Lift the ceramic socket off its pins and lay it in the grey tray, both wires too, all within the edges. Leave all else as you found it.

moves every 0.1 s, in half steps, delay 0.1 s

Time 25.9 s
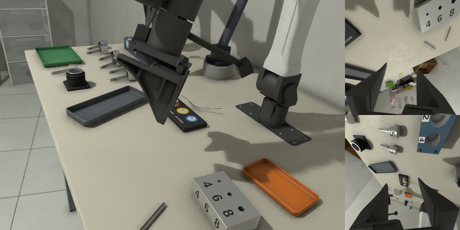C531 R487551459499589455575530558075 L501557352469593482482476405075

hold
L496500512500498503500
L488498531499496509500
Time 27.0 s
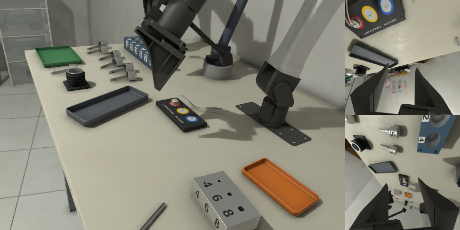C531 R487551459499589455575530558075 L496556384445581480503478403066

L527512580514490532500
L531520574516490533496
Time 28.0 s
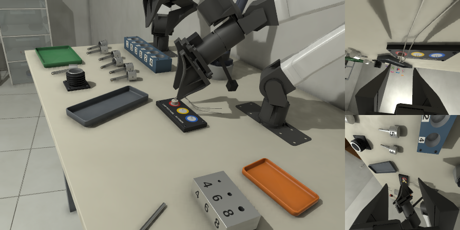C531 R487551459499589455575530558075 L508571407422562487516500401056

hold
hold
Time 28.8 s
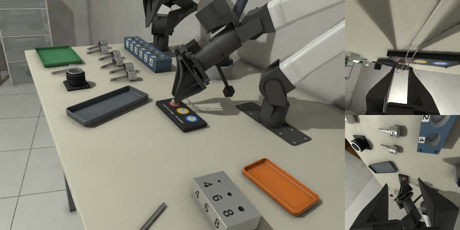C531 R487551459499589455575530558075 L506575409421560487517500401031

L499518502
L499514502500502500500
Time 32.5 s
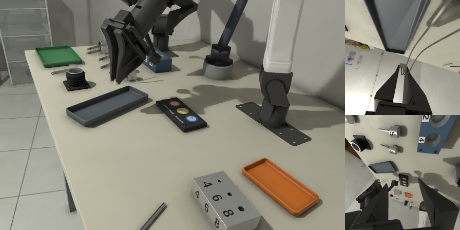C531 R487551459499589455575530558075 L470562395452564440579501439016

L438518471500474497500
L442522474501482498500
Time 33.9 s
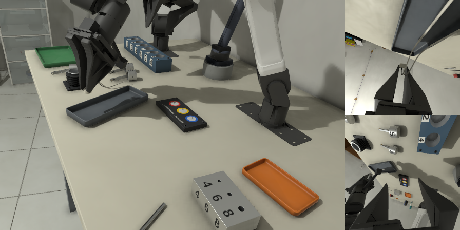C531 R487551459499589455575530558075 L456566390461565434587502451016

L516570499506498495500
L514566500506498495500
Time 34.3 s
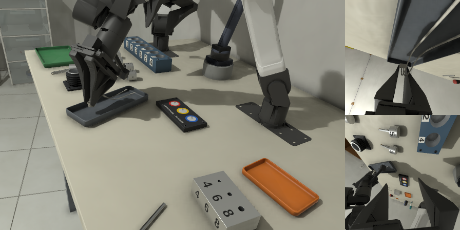C531 R487551459499589455575530558075 L458576390463568437587503451016

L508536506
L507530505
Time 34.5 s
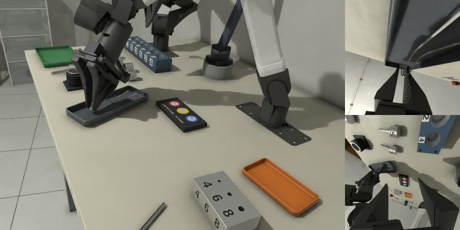C531 R487551459499589455575530558075 L459578391463568436588502452016

hold
hold
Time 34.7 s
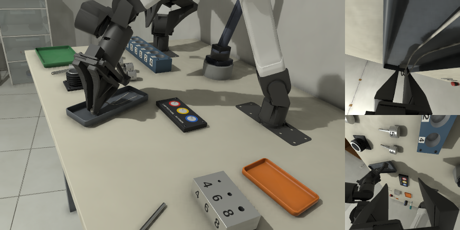C531 R487551459499589455575530558075 L459580391464568436588502452016

hold
L504516505500500500514
hold
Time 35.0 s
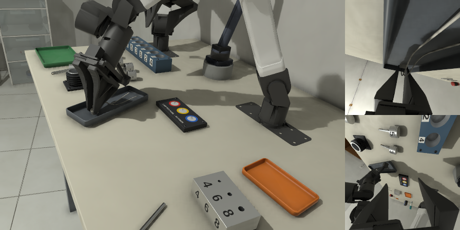C531 R487551459499589455575530558075 L459580391463568436588502452016

hold
hold
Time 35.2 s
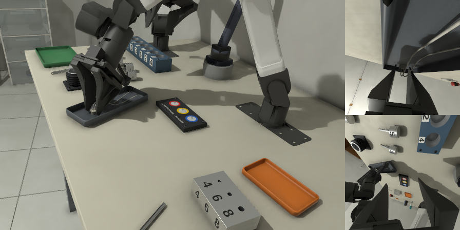C531 R487551459499589455575530558075 L459580391463567436588502452030

L502506504
L499486504
L498460506500500503504
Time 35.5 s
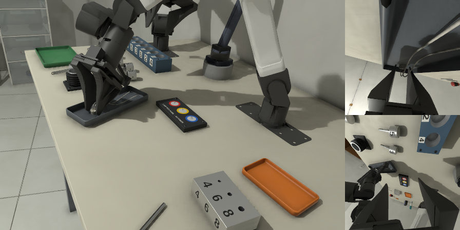C531 R487551459499589455575530558075 L459580391463567436588502452030

L501432508499500504500
L507410510497500508526
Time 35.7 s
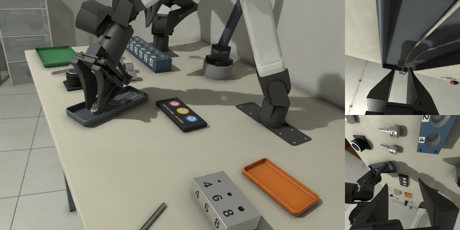C531 R487551459499589455575530558075 L460577391465568436588500452034

L522402513493500510500
L538406515489500509517
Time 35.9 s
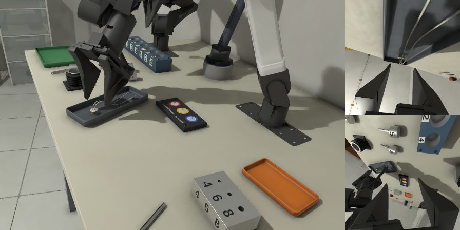C531 R487551459499589455575530558075 L462571392464567435588500452058

L544420517489500509500
L548438515490500507500
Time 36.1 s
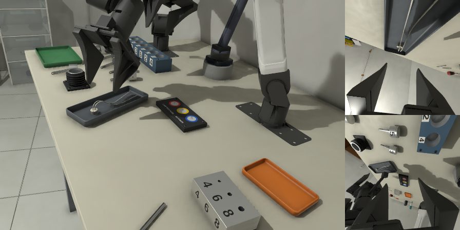C531 R487551459499589455575530558075 L465562394462564433587501451073

L546456511491500506500
L540468509492498501500
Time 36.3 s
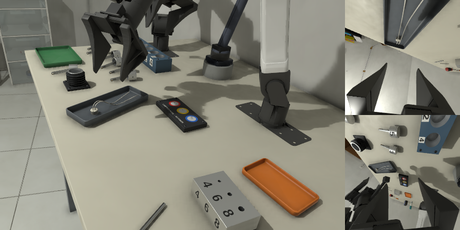C531 R487551459499589455575530558075 L469557395460561431587502451073

L527480504494498501500
L516488502
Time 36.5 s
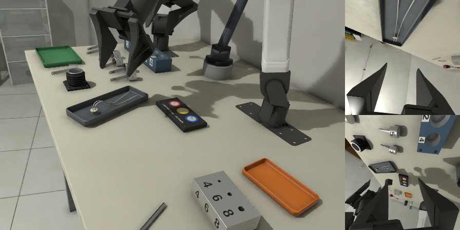C531 R487551459499589455575530558075 L473555396461559429588500452073

L507488500
hold
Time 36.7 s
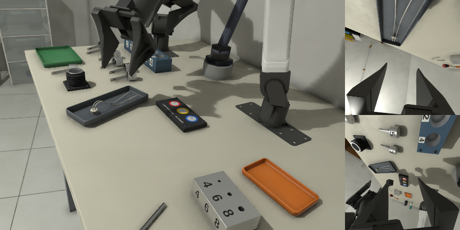C531 R486551459499589455575530558075 L473555396461559429588500452073

hold
hold
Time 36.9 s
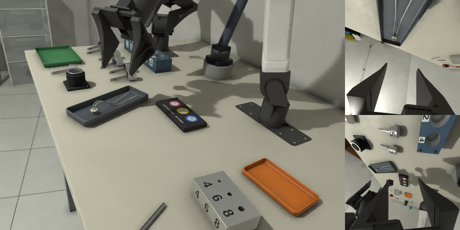C531 R487551459499589455575530558075 L473555396461559429588500452073

hold
hold
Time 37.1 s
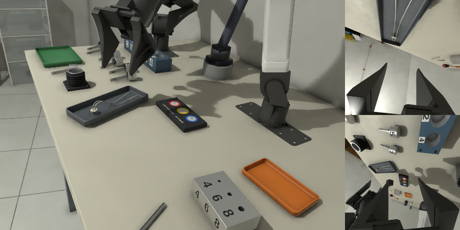C531 R487551459499589455575530558075 L473555396461559429588500452073

hold
hold
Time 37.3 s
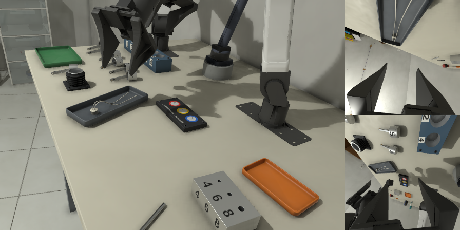C531 R487551459499589455575530558075 L473555396461559429588500452073

hold
hold
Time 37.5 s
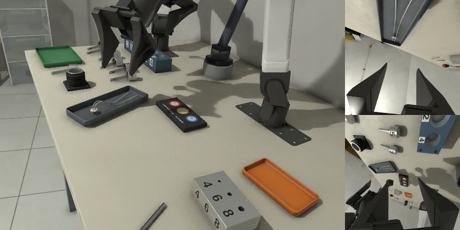C531 R487551459499589455575530558075 L473555396461559429588500452073

done
